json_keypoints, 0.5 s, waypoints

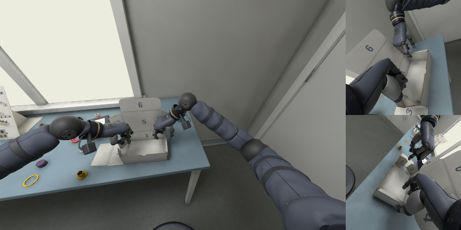R 497 -1 101, 2 -1 -100, 3 100 -1, 32, tips 15 14 125, 15 79 125, 6 44 77, -10 40 66, -21 39 59. L 464 155 129, 8 -15 -99, -61 78 -16, 0, tips 21 -44 80, 17 -47 124, 6 -44 74, -10 -41 66, -22 -39 60. Base. Camera 134 -9 551, 76 -8 -65, -10 -99 0
{"right": {"points": [494.6, -0.4, 221.2, 496.8, -27.1, 101.4, 498.2, 24.9, 101.1], "thumb": [14.9, 14.5, 124.6], "index": [15.4, 79.0, 125.2], "middle": [6.0, 44.0, 76.9], "ring": [-9.7, 40.1, 65.6], "little": [-21.2, 38.8, 59.5]}, "left": {"points": [454.9, 172.6, 247.7, 458.4, 162.9, 127.7, 470.5, 147.4, 131.0], "thumb": [20.8, -43.9, 80.3], "index": [17.3, -47.1, 124.3], "middle": [6.3, -43.5, 74.1], "ring": [-10.4, -40.5, 66.4], "little": [-22.5, -38.6, 59.6]}, "base": [0.0, 0.0, 0.000]}

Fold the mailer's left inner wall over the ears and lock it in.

{"right": {"points": [482.6, 43.3, 152.0, 489.7, 14.5, 32.9, 491.0, 66.3, 31.8], "thumb": [14.7, 14.0, 123.7], "index": [15.4, 79.6, 125.8], "middle": [6.0, 43.8, 75.0], "ring": [-9.8, 40.0, 65.6], "little": [-21.0, 38.9, 59.1]}, "left": {"points": [467.9, 227.1, 241.7, 461.5, 208.4, 123.0, 478.5, 198.1, 125.4], "thumb": [21.4, -44.6, 80.8], "index": [17.2, -47.8, 125.4], "middle": [6.4, -43.1, 73.9], "ring": [-10.4, -40.5, 66.3], "little": [-22.0, -38.0, 60.4]}}
